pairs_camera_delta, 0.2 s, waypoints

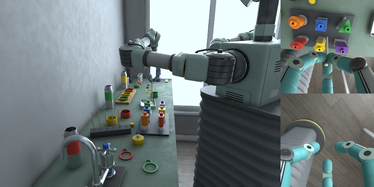R 471 -64 1255, 2 95 30, 99 -7 15, 31, tips 0 -24 147, 20 12 146, -20 12 146. L 69 -82 1133, 1 95 30, -47 -26 84, 2, tips 0 7 146, 9 -5 146, -7 -4 146. Base. Camera 546, -2 -95 -31

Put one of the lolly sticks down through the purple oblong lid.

R: position x=+0 y=+1 z=+0 rotation rx=-0.1 ry=-0.4 rz=-0.1 grip=-1 index index_x=+0 index_y=+0 index_z=-1 middle middle_x=+0 middle_y=+0 middle_z=+0 | L: position x=+50 y=-4 z=+41 rotation rx=+2.0 ry=+0.6 rz=-1.7 grip=-2 thumb thumb_x=+0 thumb_y=-5 thumb_z=-3 index index_x=-7 index_y=+4 index_z=-4 middle middle_x=+7 middle_y=+4 middle_z=-4 | base forward=+0 left=+0 turn_left=+0.0
